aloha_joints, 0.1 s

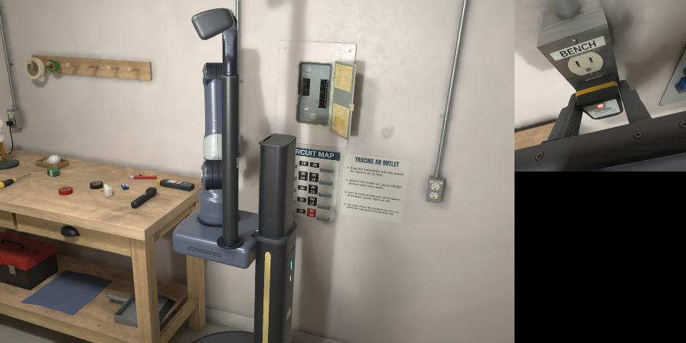R joints 61 33 108 61 -26 -42, 239 -499 177, 2 -82 -57, -100 -3 0, 47. Torso joints 588. Base. Camera -623 1326 806, 35 -87 -34, -92 -38 2
[1.066, 0.573, 1.890, 1.060, -0.447, -0.725, 0.43, 0.588, 0.000, 0.000, 0.000]

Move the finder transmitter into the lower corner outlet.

[1.065, 0.570, 1.891, 1.063, -0.447, -0.729, 0.33, 0.588, 0.000, 0.000, 0.000]
